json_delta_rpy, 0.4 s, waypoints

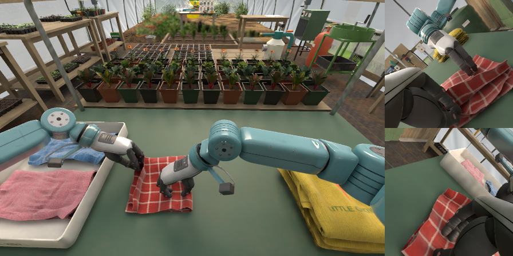R 440 44 17, 0 4 -100, 0 100 4, 23, tips 16 28 124, 21 66 125, 4 67 125. L 514 175 39, 0 -31 -95, 0 95 -31, 0, tips 14 -42 124, 22 -52 126, 3 -47 124. Base. Head 0 40. Camera 206 0 451, 77 0 -64, 0 -100 0

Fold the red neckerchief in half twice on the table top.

{"right": {"position": {"x": 0.3, "y": -0.1, "z": 0.1}, "grip": 0.25, "thumb": {"thumb_x": 0.2, "thumb_y": -0.8, "thumb_z": 0.2}, "index": {"index_x": 0.0, "index_y": -0.1, "index_z": 0.0}, "middle": {"middle_x": 0.0, "middle_y": -0.1, "middle_z": 0.0}}, "left": {"position": {"x": 1.5, "y": 8.8, "z": -2.2}, "rotation": {"roll": 8.3, "pitch": 0.0, "yaw": 0.0}, "grip": 0.28, "thumb": {"thumb_x": 1.0, "thumb_y": 15.9, "thumb_z": 0.4}, "index": {"index_x": -1.5, "index_y": -15.9, "index_z": -0.5}, "middle": {"middle_x": 2.0, "middle_y": -20.8, "middle_z": 1.1}}, "base": {"forward": 0.2, "left": 0.0, "turn_left": 0.0}}
